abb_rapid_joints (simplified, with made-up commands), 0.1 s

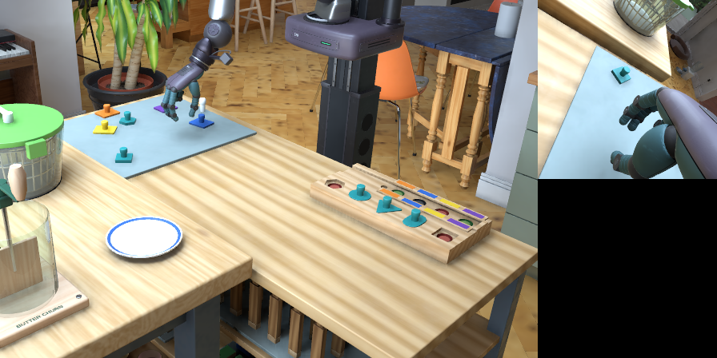R joints 29 54 28 108 -135 26 124, 571 -54 95, 0 -1 -100, 98 -22 0, 35, tips 15 21 124, 24 72 125, 7 72 125, -10 40 66, -22 39 60. Torso joints 846. Base. Camera 1579 1261 751, -64 -62 -46, -71 70 4
MoveAbsJ [29.3,54.3,28.0,108.4,-134.7,25.9,123.8], v10, fine, tool0;
g_MoveTo 35.4;
Set_thumb [15.1,21.3,124.0];
Set_index [23.7,71.8,125.3];
Set_middle [6.8,71.6,125.4];
Set_ring [-9.9,39.9,66.1];
Set_little [-21.5,39.2,59.7];
Set_torso [845.8];
Set_base [0.0,0.0,0.0];

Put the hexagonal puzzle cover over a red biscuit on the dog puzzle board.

MoveAbsJ [33.3,54.6,23.6,103.2,-132.7,20.5,122.1], v400, fine, tool0;
g_MoveTo 35.6;
Set_thumb [14.8,21.0,124.0];
Set_index [23.7,71.8,125.4];
Set_middle [6.8,71.5,125.4];
Set_ring [-10.0,39.9,65.7];
Set_little [-21.0,39.2,59.1];
Set_base [0.0,0.2,0.0];
